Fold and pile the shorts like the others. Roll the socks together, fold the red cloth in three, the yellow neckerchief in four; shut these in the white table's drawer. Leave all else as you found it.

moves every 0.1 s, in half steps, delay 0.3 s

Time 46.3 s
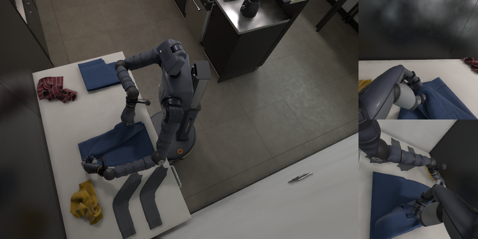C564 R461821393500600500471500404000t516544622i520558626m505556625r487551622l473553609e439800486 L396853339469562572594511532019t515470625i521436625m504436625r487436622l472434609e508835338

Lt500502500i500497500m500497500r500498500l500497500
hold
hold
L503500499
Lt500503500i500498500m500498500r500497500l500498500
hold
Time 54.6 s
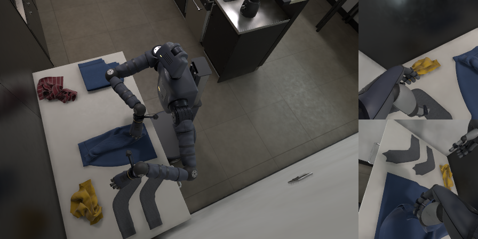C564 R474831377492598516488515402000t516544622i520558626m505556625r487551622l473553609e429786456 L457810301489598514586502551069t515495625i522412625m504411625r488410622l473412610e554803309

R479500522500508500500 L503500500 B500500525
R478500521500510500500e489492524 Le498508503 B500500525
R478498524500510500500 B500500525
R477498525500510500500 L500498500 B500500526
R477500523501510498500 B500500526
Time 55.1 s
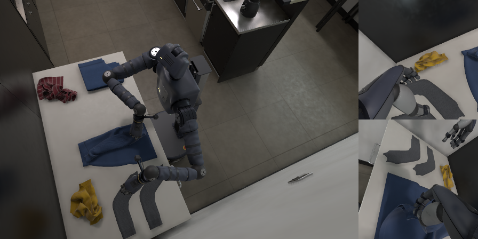C564 R474831376492599515488514402000t516544622i520558626m505556625r487551622l473553609e425786452 L473810294488598513580502560069t515495625i522412625m504411625r488410622l473412610e568803312

R477500522503510500500 L503500500 B500500525
R478500523501510501500 B500500525
R478500523500510500500 L500500500 B500500525
R477500522500510500500 B500500525
R477498522500510500500 B500500525
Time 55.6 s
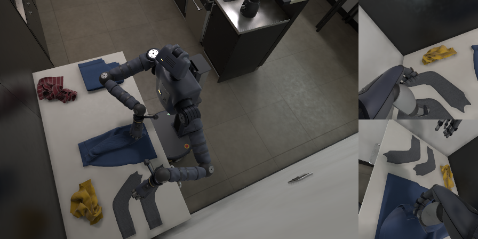C564 R474831376493598516488515402000t516544622i520558626m505556625r487551622l473553609e421785447 L487810288487598511574502567069t515495625i522412625m504411625r488410622l473412610e580804316

R478498523500510500500 B500500525
R477500523500510500500 L498500501 B500500525
R477500522500510500500 B500500524
R478500523500510500500 L497498503 B500500523
R479500522500510500500 L496498501 B500500522
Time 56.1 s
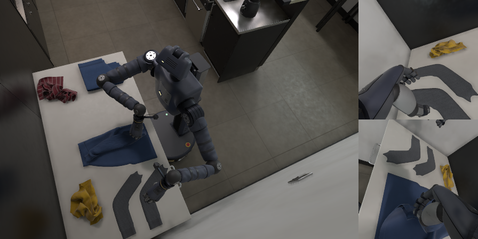C564 R474831376493598516488515402000t516544622i520558626m505556625r487551622l473553609e417786444 L502810284486598510568502574069t515495625i522412625m504411625r488410622l473412610e592804320

R479500521500508500500 B500500522
R480500520500508500500 L498500501 B500500522
R481500521500508500500 L498500501 B500500521
R480500521501510502500 L496500501 B500500520
R482500519500510500500 L496500501 B500500519
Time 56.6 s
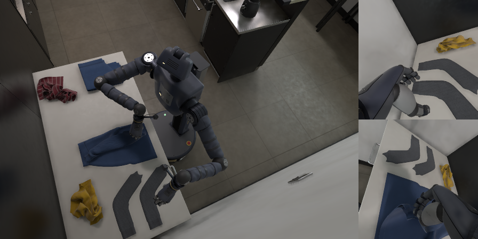C564 R473831377493599515488514402000t516544622i520558626m505556625r487551622l473553609e414786440 L514810282485598509561502579069t515495625i522412625m504411625r488410622l473412610e602803325

R481500519500508500500e490492521 L496500500 B500500519
R483498518500506500500 L496498500500502500500 B500500518
R484498516500506500500 L496498500 B500500517
R484500516502508499500 L496500500 B500500515
R484500516502508499500 L494502501 B500500514
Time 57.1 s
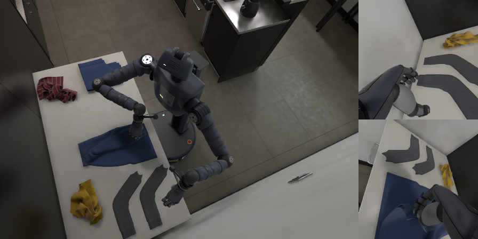C564 R473832377493599516487515402000t516544622i520558626m505556625r487551622l473553609e412786438 L524810281485598508556502583069t515495625i522412625m504411625r488410622l473412610e608803329

R485500515500506500500 L494500501 B500500513
R487500514500506500500 L496498500500502500500 B500500513
R488500511 L496498502 B500500512
R489500510500504500500 L496500502 B500500511
R490500512500504500500 L494502501 B500500509
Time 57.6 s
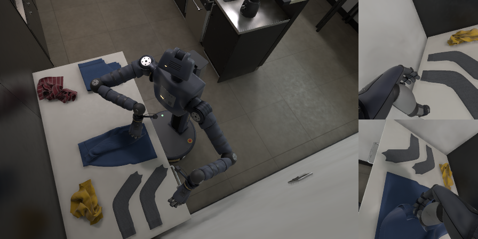C564 R473831378493599516486515402000t516544622i520558626m505556625r487551622l473553609e410786436 L532810280484598507552502586069t515495625i522412625m504411625r488410622l473412610e613803332

R490500512500504500500 L493500499 B500500508
R491498509500504500500 L493498499498502501500 B500500506
R492498506500504500500 L494498501e501494497 B500500505
R494500505501504502500 L494500501e501492497 B500500504
R494500507 L494500501 B500500504
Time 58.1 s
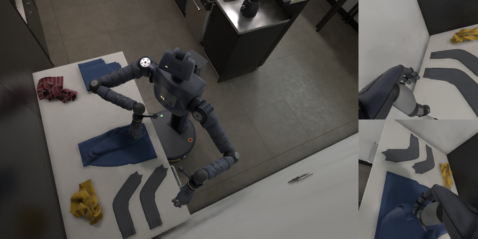C564 R472831378493598516486515402000t516544622i520558626m505556625r487551622l473553609e409786435 L537810280484598507549502587069t515495625i522412625m504411625r488410622l473412610e617802334

L496500500500502500500
R497500503500502500500 L494500501
R497500503 L494500501
R497500503 L494500501
hold
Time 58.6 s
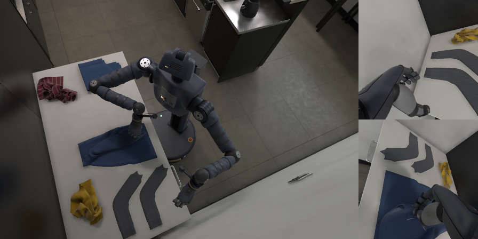C564 R472831379493598516485515402000t516544622i520558626m505556625r487551622l473553609e408786435 L538810280484598506549503587069t515495625i522412625m504411625r488410622l473412610e618801335

hold
hold
E490500
E465499
E434498
E412497
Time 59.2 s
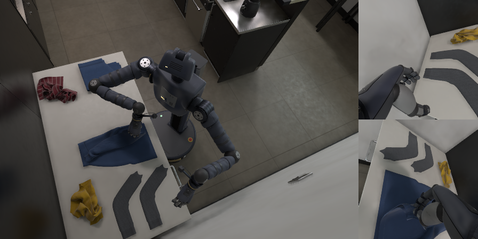C564 R471831379493598516484515402000t516544622i520558626m505556625r487551622l473553609e408786435 L536810280484598506550503587069t515495625i522411625m504411625r488410622l473412610e618801334

E411497
E432498
hold
hold
hold
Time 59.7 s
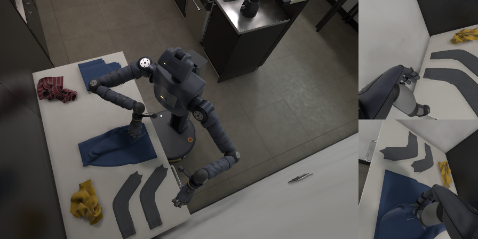C564 R471831379493598516484515402000t516544622i520558626m505556625r487551622l473553609e408786435 L536810280484598506550503587069t515495625i522412625m504411625r488410622l473412610e618801334

hold
hold
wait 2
R504502495502500501500
R508506491504498501500
R511510483507498504500
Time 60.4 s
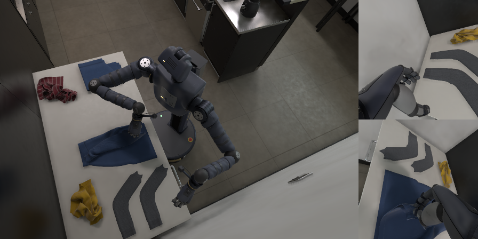C564 R471831379493598516484515402000t516544622i520558626m505556625r487551622l473553609e408786435 L536810280484598506550503587069t515495625i522412625m504411625r488410622l473412610e618801334

R515512479510496503500
R520514472512496504500
R523518469512496504500
R524520468515496504500
R524522468516496505500
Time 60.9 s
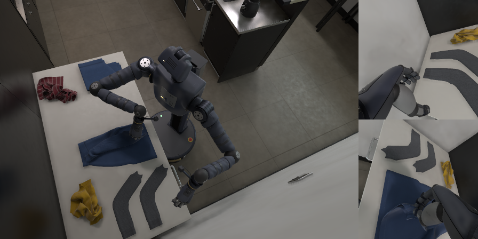C564 R473833376491597521485520403000t516544622i520558626m505556625r487551622l473553609e411786429 L536810280484598506550503587069t515495625i522412625m504411625r488410622l473412610e618801334

R524524468515496504500
R523524469515496504500l500499500
R523524469515496504500
R523524469515496504500
R523526469515496504500
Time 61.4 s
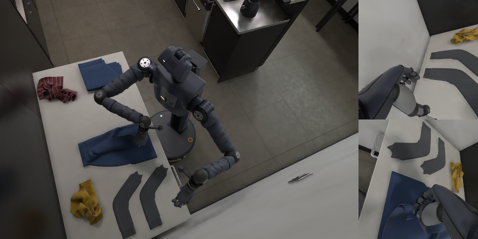C564 R480839367485592535488534407000t516544622i520558626m505556625r487551622l473553609e421788414 L536810280484599506550503587069t515495625i522412625m504411625r488410622l473412610e618801334

R521526471516496505500
R521526471516496505500
R523528472515496504500
R523530472515496504500e546500466
R520528472515496504500e547500468
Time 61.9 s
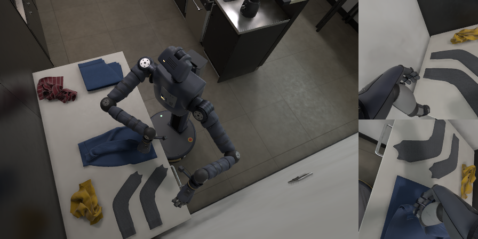C564 R486846360480585548489547412000t516544622i520558626m505556625r488551622l473552609e433790403 L536810280484599506550503587069t515495625i522411625m504411625r488410622l473412610e618801334

R517524476515498504500
R515522481510498503500
R511516486507498504500
R508512491506498502500
hold
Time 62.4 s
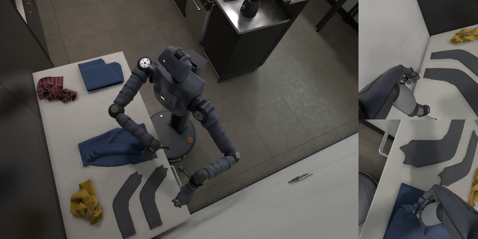C564 R490853354475577558490558419000t516544622i520558626m505556625r488551622l473552609e443791396 L536810280484599506550503587069t515495625i522411625m504411625r488410622l473412610e618801334

hold
hold
hold
hold
hold
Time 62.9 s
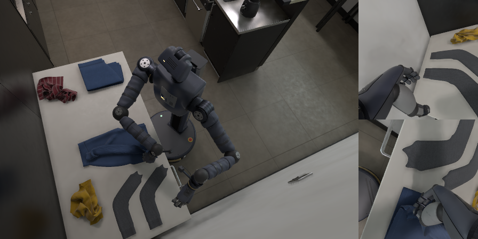C564 R492855352473574561490561422000t516544622i520558626m505556625r488551622l473552609e448792394 L536810280484598506550503587069t515495625i522412625m504411625r488410622l473412610e618801334

hold
R500500500
hold
Rt504533481i499475489m500489495
Rt502523489i500482493m500492497r500502500l500503500
Rt500503499i500495498m499500499r500507500l500506500
Rt498491502i500501499m499503500r500508500l500507500
Rt498490502i499502499m499503500r500507500l500507500
Rt498489502i499503500m500503500
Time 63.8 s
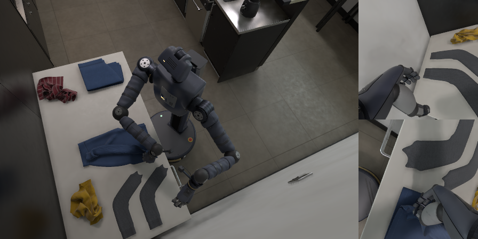C564 R492855352473574561490561421000t517543622i522558626m505556625r488552622l473554609e448792394 L536810280484598506550503587069t515495625i522411625m504411625r488410622l473412610e618801334

Rt500493501i500505500m500504500r500504500l500505500
Rt500497500i500503500
hold
Rl500501500
Rt500498500i500503500m500503500r500503500l500503500
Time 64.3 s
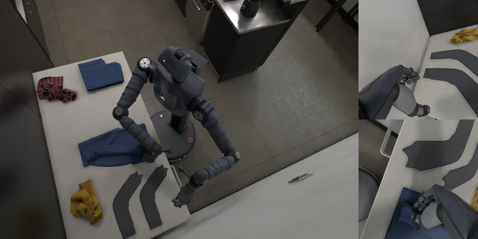C564 R492855352473574561490561421015t515531625i521561625m504561625r487562622l473563609e448792394 L536810280484598506550503587069t515495625i522412625m504411625r488410622l473412610e618801334

hold
R501500498t500496500i500504500m500503500r500504500l500504500
R504500495m500502500
R508500491498500499500t500497500i500503500m500503500r500503500l500503500
R515500481m500502500
R522500474497498497500t500497500i500502500m500503500r500502500l500503500
R525498469497496495500l500502500
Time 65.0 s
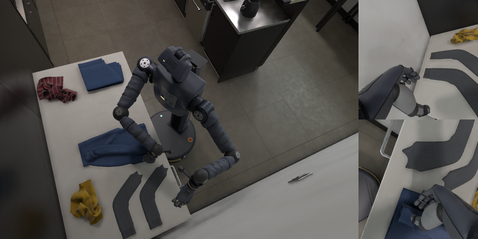C564 R493855351473574561490561421024t515528624i521566625m504566625r487567622l473569609e448792394 L536810280484598506550503587069t515495625i522412625m504411625r488410622l473412610e618801334

R525498469494498495500t500497500i500502500m500502500r500502500l500503500
R522498474494498495500
R518496478494498495500t500496500i500504500m500503500r500504500l500503500
R511492483491498495500
R509484486488500496500t500496500i500504500m500504500r500504500l500504500
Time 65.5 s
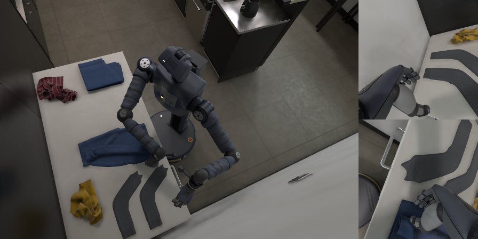C564 R499855343475577558493559419031t515524624i521569625m504570625r487570622l473572609e454792391 L536810280484598506550503587069t515495625i522412625m504411625r488410622l473412610e618801334

R506474489487500494500
R505468494487500494500t501497500i500503500m500503500r500503500l500503500
R504466498487500494500m500502500l500502500
R504470498488500496500t500498500i500502500m500502500r500502500l500502500
R501478498491500495500t500498500
